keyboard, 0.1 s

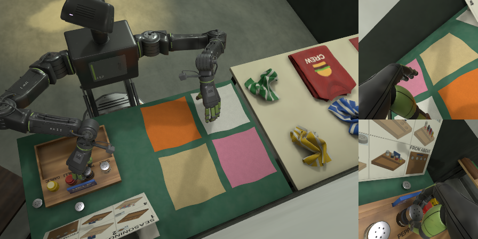R -263 1105 288, 0 100 -1, -46 -1 -89, 30, tips 15 23 124, 24 69 125, 6 68 126, -10 43 56, -22 42 51. L 220 1010 555, 0 100 0, -38 0 93, 96, tips 15 12 123, 21 -106 124, 4 -106 125, -13 -107 122, -28 -104 102. Base. Camera 1216, 10 89 44, 99 -11 0

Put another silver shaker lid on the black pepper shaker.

R> f1 x15 L> d1
